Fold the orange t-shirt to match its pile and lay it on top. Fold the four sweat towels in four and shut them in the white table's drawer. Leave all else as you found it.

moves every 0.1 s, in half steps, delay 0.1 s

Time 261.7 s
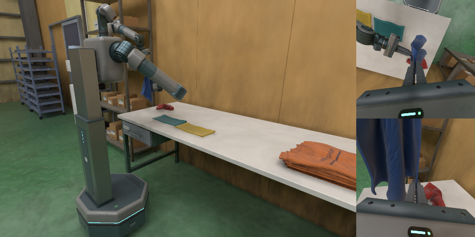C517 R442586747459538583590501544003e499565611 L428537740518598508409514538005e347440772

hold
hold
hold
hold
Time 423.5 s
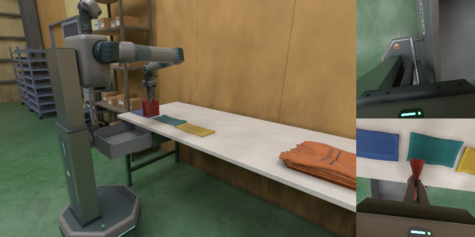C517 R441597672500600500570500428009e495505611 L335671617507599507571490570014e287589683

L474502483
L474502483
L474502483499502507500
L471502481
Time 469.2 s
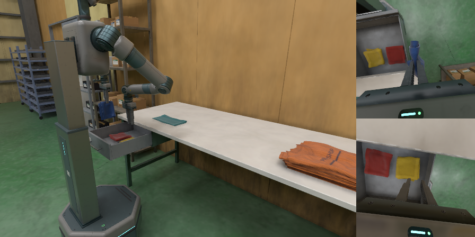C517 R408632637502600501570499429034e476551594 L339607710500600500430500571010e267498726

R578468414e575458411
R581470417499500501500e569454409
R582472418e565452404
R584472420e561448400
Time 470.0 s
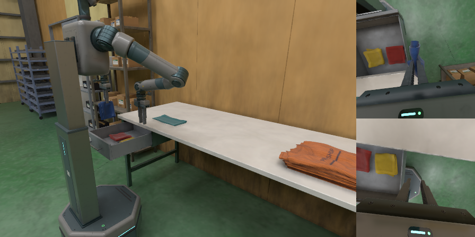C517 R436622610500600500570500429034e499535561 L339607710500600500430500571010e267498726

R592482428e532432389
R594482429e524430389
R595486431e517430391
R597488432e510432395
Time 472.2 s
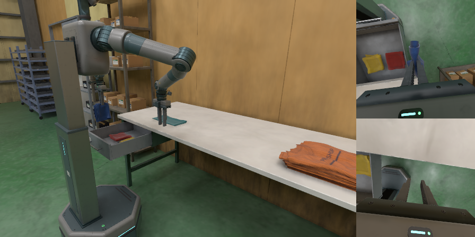C517 R472618585500600500570500429034e506509519 L330610702498600502430497572010e263498724

L448528450506500506500
L451532447506500506500
L454534447506500506500
L458538445506500506500
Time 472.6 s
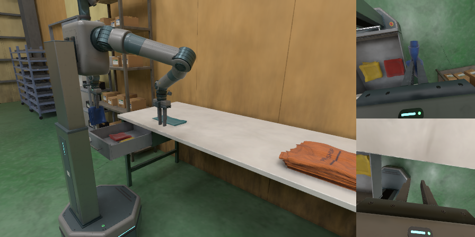C517 R472618585500600500570500429034e506509519 L321615693495600506430492571010e262501722

L463542450507500507500
L478554459509500508500e540566508
L488562472510500510500e552576509
L500570483510500510500e561580509
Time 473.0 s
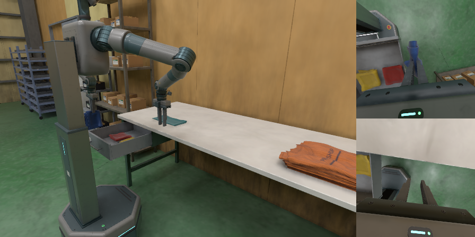C517 R472618585500600500570500429034e506509519 L316623686491599510431487571010e265509722

L503572489511500511500
L511570486513500513500
L517564480516500515500
L528550469516500515500
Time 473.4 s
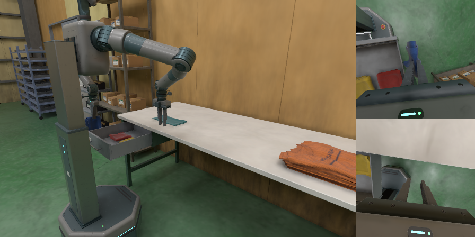C517 R472618585500600500570500429034e506509519 L317636683484597516432477570010e275523723

L536536460516500515500
L543526453516500515500
L547522451516500515500e600598466
L546524450516500515500e600592460
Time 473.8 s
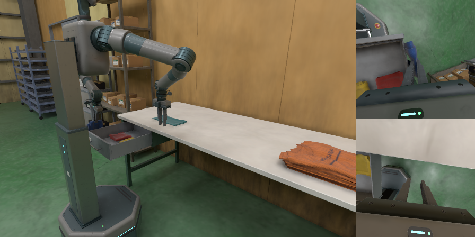C517 R472618585500600500570500429034e506509519 L323642677475594525435465567010e289540720

L546528453514500514500e597586455
L543532453514500514500e590580448
L543534453513500513500e583574444
L542538454514500511500e577568441
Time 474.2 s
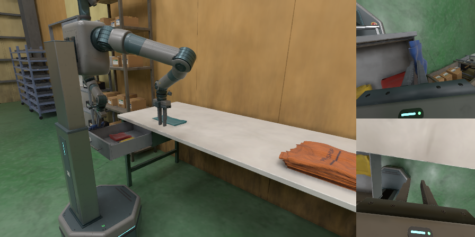C517 R472618585500600500570500429034e506509519 L332648668466588534439452563010e309559710

L539542457513500510500e573560440
L535550461511500508500
L531554466509500508500
L531558468509500508500
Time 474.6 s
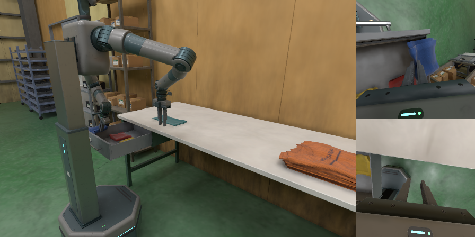C517 R472618585500600500570500429034e506509519 L338655662462583540442445560009e318567702

L529560467507500507500
L531558466506500506500
L532556464504500504500
L535552461503500503500e550528443
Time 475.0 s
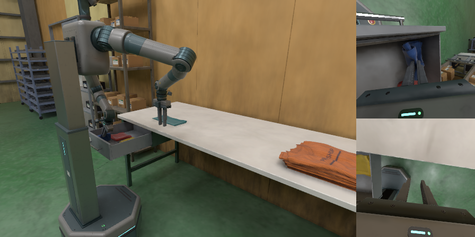C517 R472618585500600500570500429034e506509519 L343665656458580543444439557009e327574691

L538548461
L536540463
L529532467
L518518479
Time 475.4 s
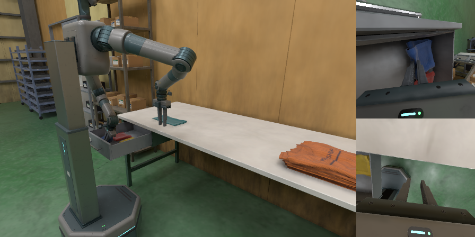C517 R472618585500600500570500429034e506509519 L350674649456578544445438556009e336579679

hold
L501502499
hold
hold
hold
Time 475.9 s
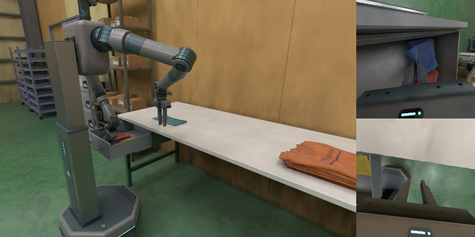C517 R472618585500600500570500429034e506509519 L351675648457579544445438556009e337580678

hold
hold
hold
L497500503
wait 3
L497500500500500500521
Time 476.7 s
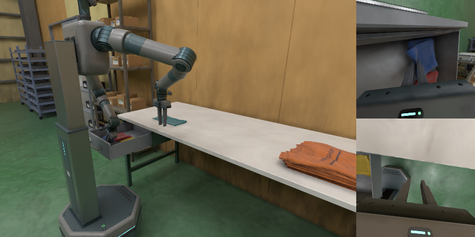C517 R472618585500600500570500429034e506509519 L351675648457579544445438556009e337580678

hold
hold
L499498499
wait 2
L510478487
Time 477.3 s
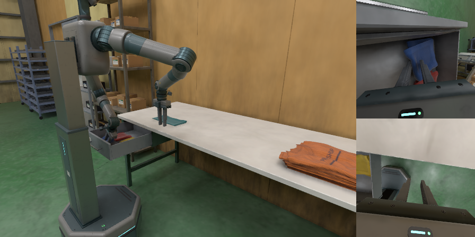C517 R472618585500600500570500429034e506509519 L351675648457579544445438556030e337580678

L522454474500500497504
L535428461497500494500e521494507
L540412458494500492507
L545402463489500489500e519484529
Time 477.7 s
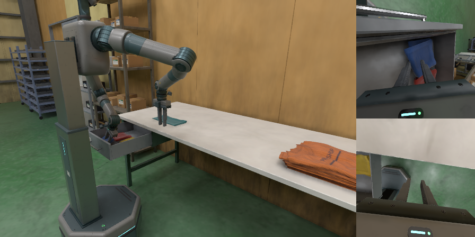C517 R472618585500600500570500429034e506509519 L354669645458580544444439557034e338580678

L545396468483500483505e533470549
L548396474478500479500e556450571
L552398475477500478503e580434581
L563404481476500479500e600422581
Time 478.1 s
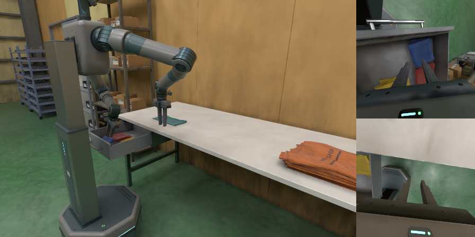C517 R472618585500600500570500429034e506509519 L363652639466587536439450562042e343575685

L576412488477500481504e607414573
L588424499480500483500e590418562
L595432509481500485500e564430551
L601442517484500485500e540440545
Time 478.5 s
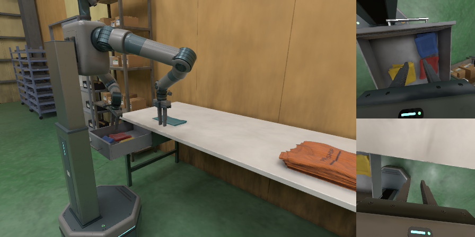C517 R472618585500600500570500429034e506509519 L377636636478595523434468568049e362559700

L605450524484500485504e530446541
L608458530486500486500e527448538
L611466532487500487500e527452532
L612474534489500489500e526456525
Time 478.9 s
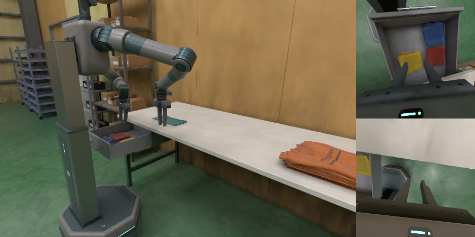C517 R472618585500600500570500429034e506509519 L393628640486598515432479570053e366552705

L612482537489500489500e526460519
L611488538490500490500
L609492542491500489503
L610492545493500490500
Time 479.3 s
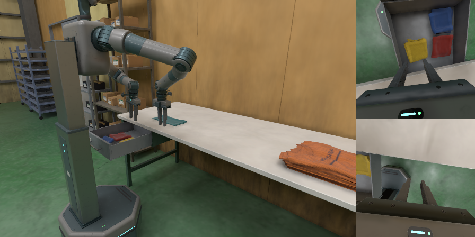C517 R472618585500600500570500429034e506509519 L413625646491599509431488571053e370545709

L608494547493502490500
L608494549493502493500e533470501
L607494551493502493500e535470498
L607494551494502492500e540472494
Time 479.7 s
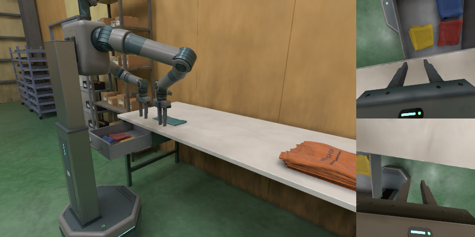C517 R472618585500600500570500429034e506509519 L434624655496600504431495572056e377539709

L605494552496502493503e539476488
L604496554497500494500e544478481
L605496555497500494500e551478474
L601504554
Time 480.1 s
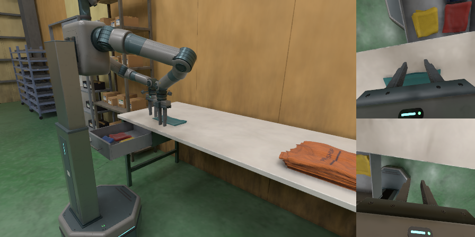C517 R472618585500600500570500429034e506509519 L450623663499600501432498573059e382536708

L601514554
L597530552
L590544551501500499500
L574548544
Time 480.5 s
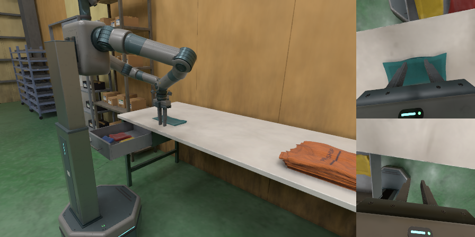C517 R472618585500600500570500429034e506509519 L470627673500600500432500573059e394534697

L560542536
L534526522
L514512511
hold
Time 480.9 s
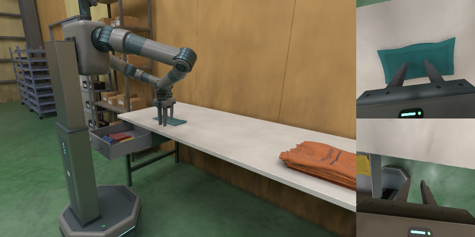C517 R472618585500600500570500429034e506509519 L480633678499600500432500573059e400535688

hold
hold
hold
hold
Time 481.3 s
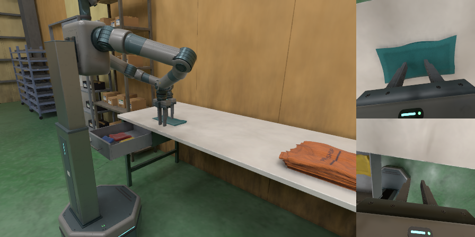C517 R472618585500600500570500429034e506509519 L480634679500600500432500573059e401535687

hold
L496496499
hold
hold
hold
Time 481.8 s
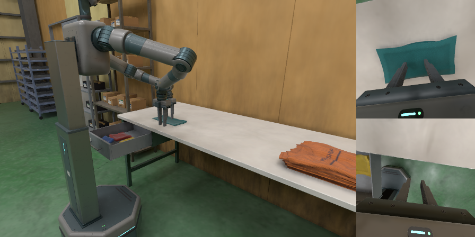C517 R472618585500600500570500429034e506509519 L480634679500600500432500573059e401535688

L496500499
L496512499
L496526499
L496532499
L497528500
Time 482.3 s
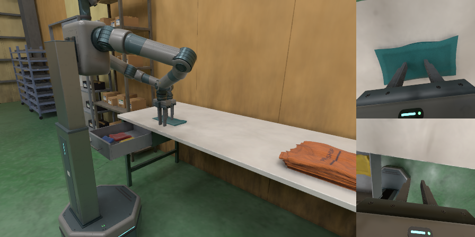C517 R472618585500600500570500429034e506509519 L480637679500600500431500573059e401536686

L497520500
L497512500500500500497
hold
L496504501
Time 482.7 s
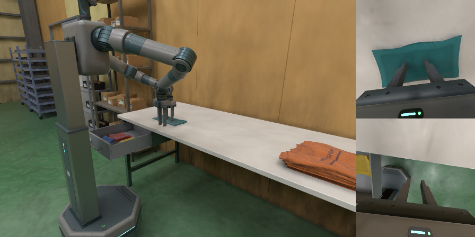C517 R472618585500600500570500429034e506509519 L480639679500600500432500573056e402538683

hold
hold
hold
L494504500500500500494
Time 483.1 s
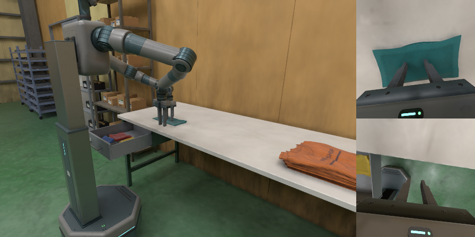C517 R472618585500600500570500429034e506509519 L480639679500600500432500573056e402538683

hold
L494502500500500500493
hold
L494504500500500500494
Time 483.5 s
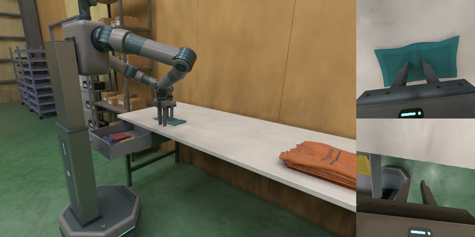C517 R472618585500600500570500429034e506509519 L480639679500600500432500573044e402538683

hold
L496504499500500500493
hold
L496504499500500500494
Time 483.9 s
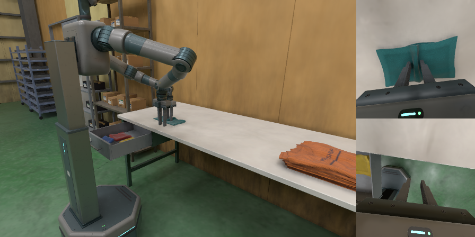C517 R472618585500600500570500429034e506509519 L480639679500600500432500573032e402538683

hold
L494502500500500500493
L494504500
L494504500500500500493
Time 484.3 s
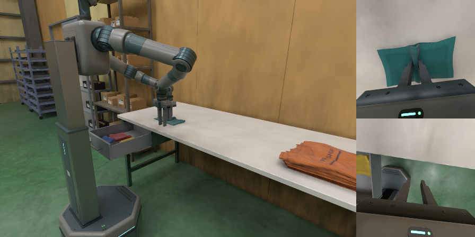C517 R472618585500600500570500429034e506509519 L480639679500600500432500573021e402538683

hold
L496504499500500500493
hold
L496504499500500500494
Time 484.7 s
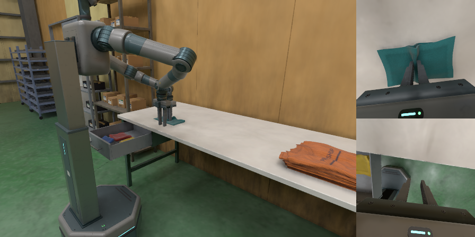C517 R472618585500600500570500429034e506509519 L480639679500600500432500573013e402538683

L496504499500498500494
L496504499500498500494
L496504499500500500494
L496504499500500500495
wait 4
L493478499
L493450499499500499500
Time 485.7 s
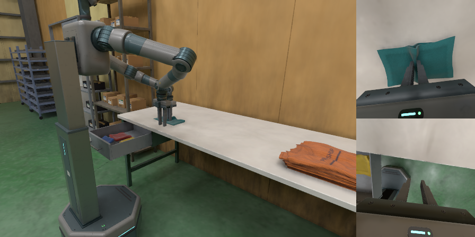C517 R472618585500600500570500429034e506509519 L480639679500600500432500573011e402537683

L494424500
L496408501
L494400500
L493400496e496454544
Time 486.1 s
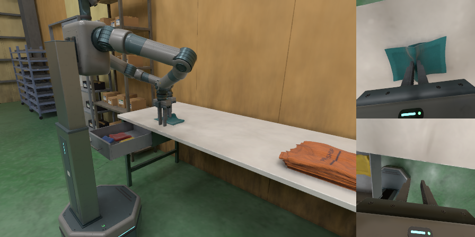C517 R472618585500600500570500429034e506509519 L480627679501600500432500573011e399533693

L491400494e496452541
L486404489e493456538
L473414479e489466537
L461426465499498499500e481476537
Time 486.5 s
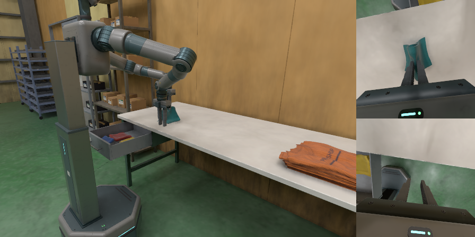C517 R472618585500600500570500429034e506509519 L479612678501600500432500573011e398527699

L446446453
L437460441497498497500
L430476434494498497500
L428486433494498497500
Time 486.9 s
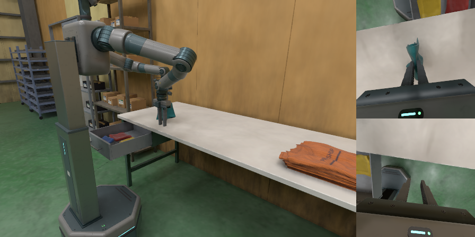C517 R472618585500600500570500429034e506509519 L472602671502600500431502572011e393524706

L430494432493498496500
L431498430493498496500e472522512
L431502427493500496500
L434502427491500494500
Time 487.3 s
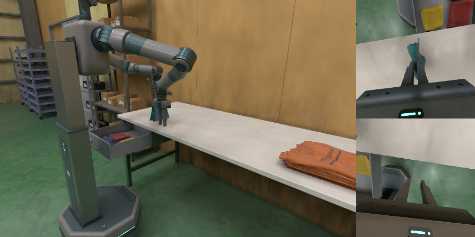C517 R472618585500600500570500429034e506509519 L460601659505600496430506571011e386528709

L434504425491500494500
L437504424490500493500
L437504424491500492500
L438506423491500492500
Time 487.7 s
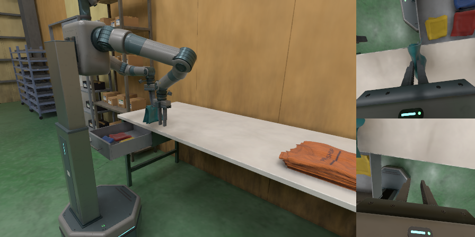C517 R472618585500600500570500429034e506509519 L450601647508599492430512571011e382533710

L440508422491500492500e477536489
L440508422491500492500e479536488
L438510423490500493500
L440510424490500493500
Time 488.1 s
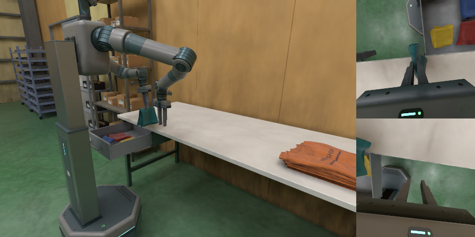C517 R472618585500600500570500429034e506509519 L440603634514598487431518570010e377540708

L440512424490500493500
L441512423490500490500
L442516422490500490500e476548471
L447518426491502492500
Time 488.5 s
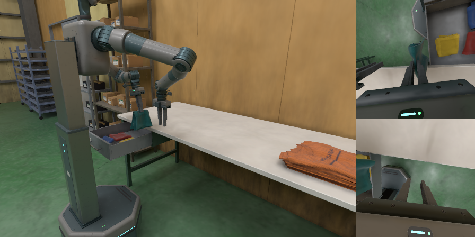C517 R472618585500600500570500429034e506509519 L429605619519596481432526569010e372550703

L462514447494502494500
hold
hold
hold
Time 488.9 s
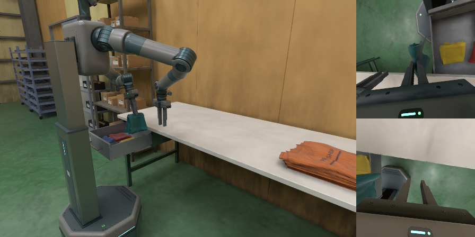C517 R472618585500600500570500429034e506509519 L423608611521595479434530568010e370554700

hold
hold
hold
hold
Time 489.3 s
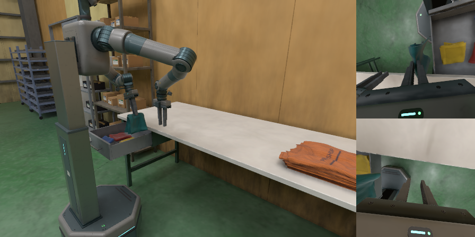C517 R472618585500600500570500429034e506509519 L423608611521595478434531568010e370554700

L497500500
hold
hold
hold
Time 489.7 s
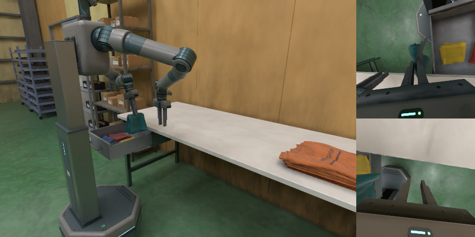C517 R472618585500600500570500429034e506509519 L423608611521595478434531568010e370554700

L481510476496498496500
L465522452493498493500
L450532434491498492500e463548467
L444536431491500492500e460548464
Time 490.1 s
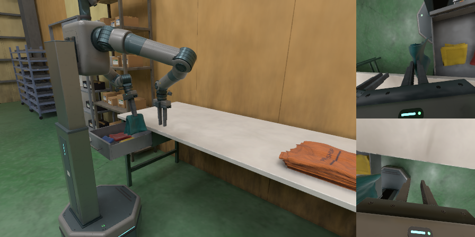C517 R472618585500600500570500429034e506509519 L421610608523595477434533567010e368557698

L440538436491500492500e454546467
L438544440491500492500
L441552451493500493500
L447562460493500493500
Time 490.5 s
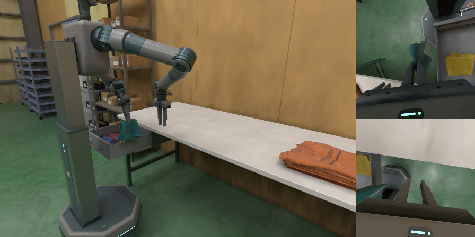C517 R472618585500600500570500429034e506509519 L410617595528592472436540565010e357568691

L461574476494500494500e442526491
L474582492494500494500e446516501
L480588509494500494500e448508511
L479584522494500494500e441504518
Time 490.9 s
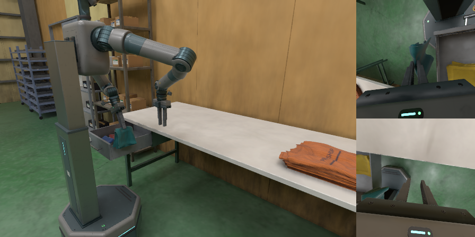C517 R472618585500600500570500429034e506509519 L404630591531590469437544564010e348572690

L464568534493500493500e430496532
L450550549493500493500
L440538559493500493500
L437536562493500493500
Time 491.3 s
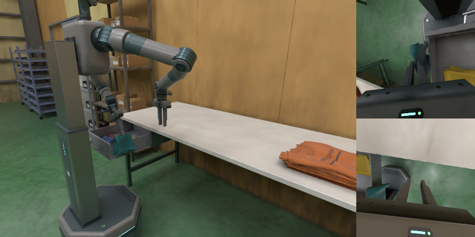C517 R472618585500600500570500429034e506509519 L399642598534588466438548562010e334570696

L439538560494500494500e419472546
L440542559494500494500e424472541
L443548556494500494500e430472535
L446554553493500493500e431476525
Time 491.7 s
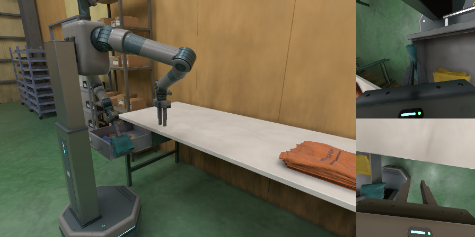C517 R472618585500600500570500429034e506509519 L390648607537585463440552561010e323567701

L451562547494500492500e437484514
L455570543493500493500
L458574540493500493500
L458572540493500493500
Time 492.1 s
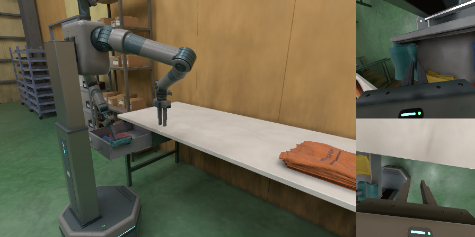C517 R472618585500600500570500429034e506509519 L381658615540582459442557559010e312564704

L455568543493500493500
L453564546
L454552544
L460540539
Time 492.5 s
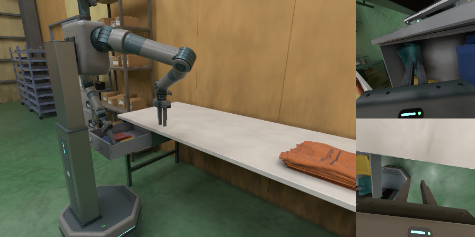C517 R472618585500600500570500429034e506509519 L374670622543579456445562556010e304564703

L475522526
L486510512
hold
L497500500
